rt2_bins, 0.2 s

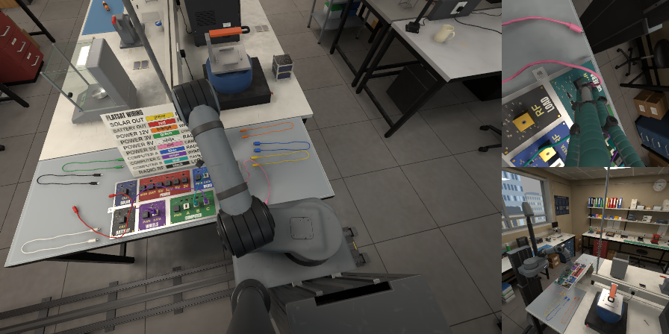R 306 175 929, -50 -24 -83, -76 -35 55, 15. Base. Camera 3 158 1707, 46 -8 -89, -17 -98 0

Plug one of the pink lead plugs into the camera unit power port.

0 129 129 124 128 128 128 244 128 128 128
